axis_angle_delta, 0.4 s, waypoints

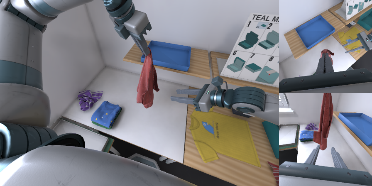R 489 -62 1162, 32 72 -61, 92 -40 1, 50. L 513 122 1362, 44 -27 -86, -51 -86 1, 3. Base. Head 18 52. Camera 127 23 1592, 58 19 -79, 31 -95 0

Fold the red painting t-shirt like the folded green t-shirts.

right position: 0.1 0.4 0.7; rotation: 0.00 0.11 -0.99 1.6
left position: 0.2 0.1 0.0; rotation: 0.17 0.05 0.99 5.3; gripper: 0.0
